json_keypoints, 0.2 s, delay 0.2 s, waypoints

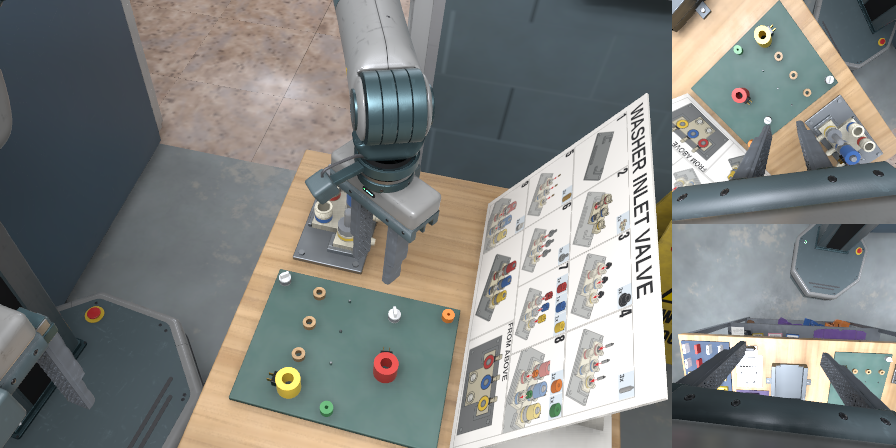R 475 -278 238, 0 0 -100, 0 100 0, 128. L 654 120 111, 0 0 -100, -90 43 0, 43. Camera 777 -346 776, -23 59 -78, 93 36 0
{"right": {"points": [475.5, -277.8, 358.1, 475.2, -351.9, 238.2, 475.3, -203.9, 238.1]}, "left": {"points": [654.9, 120.3, 230.8, 626.0, 134.0, 111.0, 682.6, 106.8, 110.7]}}

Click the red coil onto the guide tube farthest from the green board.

{"right": {"points": [475.4, -278.6, 357.9, 475.2, -352.7, 238.0, 475.2, -204.7, 237.9]}, "left": {"points": [699.7, 33.8, 199.0, 669.0, 26.0, 78.8, 731.7, 40.9, 79.2]}}
